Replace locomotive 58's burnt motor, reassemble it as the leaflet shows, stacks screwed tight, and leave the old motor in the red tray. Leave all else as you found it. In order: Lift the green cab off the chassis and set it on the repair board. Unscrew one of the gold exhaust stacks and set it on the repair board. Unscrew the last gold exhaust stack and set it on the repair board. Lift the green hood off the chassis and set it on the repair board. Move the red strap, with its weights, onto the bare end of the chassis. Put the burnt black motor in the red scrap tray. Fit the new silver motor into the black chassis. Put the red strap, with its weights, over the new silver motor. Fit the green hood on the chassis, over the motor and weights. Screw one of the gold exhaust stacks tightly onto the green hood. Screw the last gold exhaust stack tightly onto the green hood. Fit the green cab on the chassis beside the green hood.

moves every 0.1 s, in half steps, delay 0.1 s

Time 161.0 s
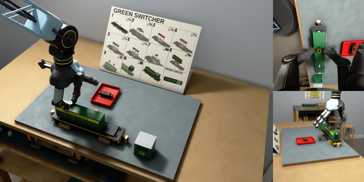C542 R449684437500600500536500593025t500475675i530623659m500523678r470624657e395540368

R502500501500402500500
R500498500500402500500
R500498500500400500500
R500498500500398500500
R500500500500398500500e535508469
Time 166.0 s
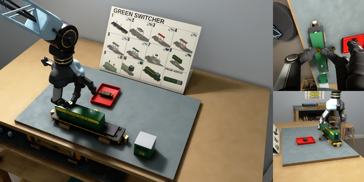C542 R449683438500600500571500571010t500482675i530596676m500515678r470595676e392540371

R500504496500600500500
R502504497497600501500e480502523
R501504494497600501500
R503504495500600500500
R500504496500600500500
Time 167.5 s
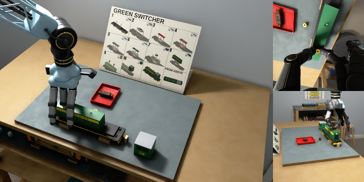C542 R449683438500600501478500402010t500480676i530595677m500513678r470594676e373543389

R503506495500600500500
R503506495500594500500e476516530
R503506495498562499500
hold
hold
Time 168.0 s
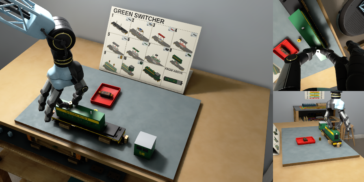C542 R449683438500600501415501447010t500481675i530595677m500514678r470594676e366546396

hold
R500500500500500500500
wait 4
R500500500500500500500
hold
hold
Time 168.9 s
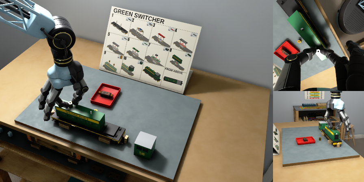C542 R449683438500600501414500449010t500481675i530595677m500515678r470594676e365546396

hold
R502504497500496500500t500506498m500492497
R504506493500494500500t500502499m500497499e497506510
R504506493500488500500t500499500m500501500
R502506497498478499500
R499502497498448499500t500499500m500501500
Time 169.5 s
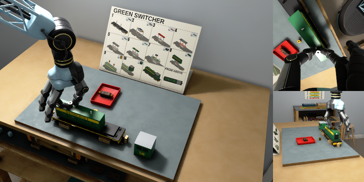C542 R450683438500600501417500444012t500480675i530595677m500516678r470594676e365547397

R497500501499418502500t500499500m500501500
R500498500499400502500t500497500m500503500
R499498502500396500500t500494500i500509496m500507500r500509496
R496500503500394500500t500493500i500517491r500519490
R497498501500396500500t500494500i500521487r500520489
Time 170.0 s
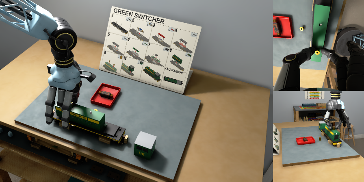C542 R450684437500600500478500402021t500476676i530599675m500520678r470599675e371544392

R501500498499398502500t500498500i500517488r500516489
R500500500501398503500t500502500i500514489r500510492
R499498502502400501500i500509492r500509493
R502498501502402501500i500506495r500511491
R500500500500402500500i500503497
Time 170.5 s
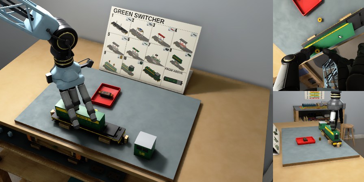C542 R450684437500600500563500423026t500474676i530622659m500523678r470618663e378541384

R499500502500400500500r500505496e531494469
R497498501500400500500
R500498500500402500500
R500500500500402500500
R500500500500402500500i500501500r500502498
